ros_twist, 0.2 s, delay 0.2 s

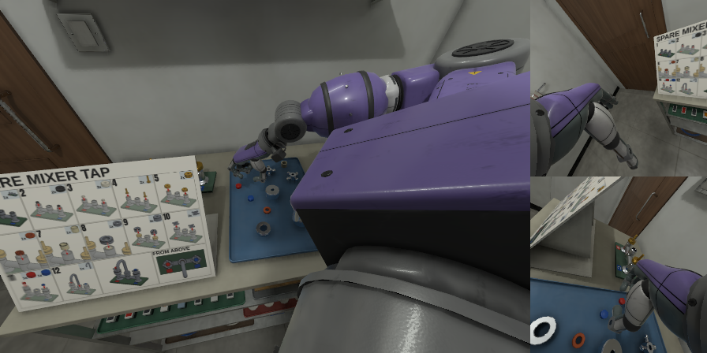R 361 -378 116, 0 -1 -100, 98 22 0, 18, tips 16 23 106, 17 70 108, 6 43 75, -10 40 66. L 401 291 319, 0 0 -100, -100 0 0, 96, tips 15 12 123, 21 -106 124, 4 -106 125, -13 -107 122. Base. Head -60 43. Camera 123 -72 483, 37 -64 -68, -86 -51 0

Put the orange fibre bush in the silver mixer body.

right_twist: {linear: {x: -0.106, y: -0.006, z: -0.123}, angular: {x: 0.00, y: -0.01, z: 0.69}}
right_gripper: {position: 0.019}
right_thumb: {thumb_x: 0.000, thumb_y: 0.000, thumb_z: 0.000}
right_index: {index_x: 0.000, index_y: 0.000, index_z: 0.000}
right_middle: {middle_x: 0.000, middle_y: 0.000, middle_z: 0.000}
right_ring: {ring_x: 0.000, ring_y: 0.000, ring_z: 0.000}
left_twist: {linear: {x: 0.000, y: 0.000, z: 0.000}, angular: {x: 0.00, y: 0.00, z: 0.00}}
left_gripper: {position: 0.096}
left_thumb: {thumb_x: 0.000, thumb_y: 0.000, thumb_z: 0.000}
left_index: {index_x: 0.000, index_y: 0.000, index_z: 0.000}
left_middle: {middle_x: 0.000, middle_y: 0.000, middle_z: 0.000}
left_ring: {ring_x: 0.000, ring_y: 0.000, ring_z: 0.000}
cmd_vel: {linear: {x: 0.000, y: 0.000}, angular: {z: 0.00}}
head: {pan: 0.00, tilt: 0.00}
